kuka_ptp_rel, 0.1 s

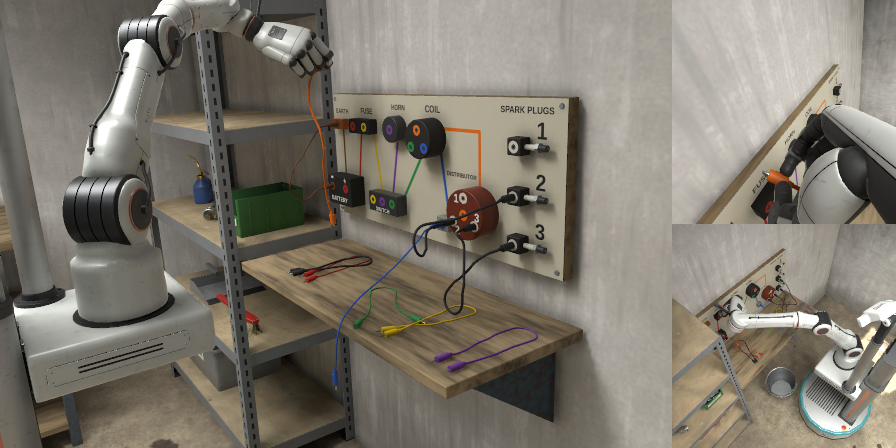R joints -47 34 50 -87 100 108, 727 394 1293, 71 19 -68, 26 -97 0, 0, tips 23 51 154, 26 80 157, 9 65 88, -14 61 79, -31 60 72. Torso joints 512. Base. Camera -118 -1049 1315, 49 83 -26, 85 -52 -7

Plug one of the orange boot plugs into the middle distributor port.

; hold
